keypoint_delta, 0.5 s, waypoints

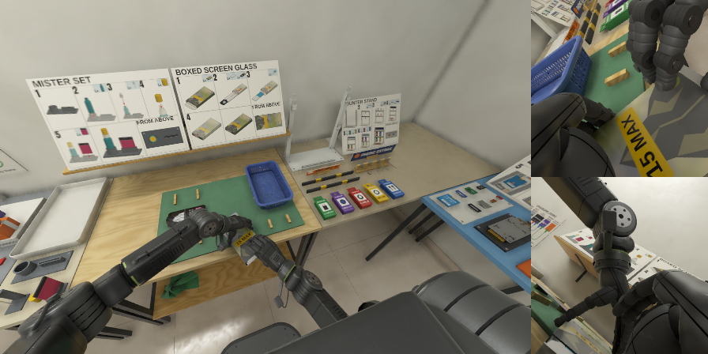R -41 606 255, -62 57 53, -44 -82 37, 40, tips 12 15 104, 18 67 105, 4 68 106, -11 67 103, -23 70 92. L -96 639 321, 4 100 -5, -74 0 -67, 81, tips 12 13 102, 17 -92 103, 3 -90 105, -10 -90 102, -23 -85 87. Base. Camera 663, 0 71 71, 100 0 0

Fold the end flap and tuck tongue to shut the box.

R514517485503505497497495502t501494500i500500500m500500500r500500500l500500500 L500503500503500503495500497t500484504i500510503m500506501r500504501l500500500 B500500500
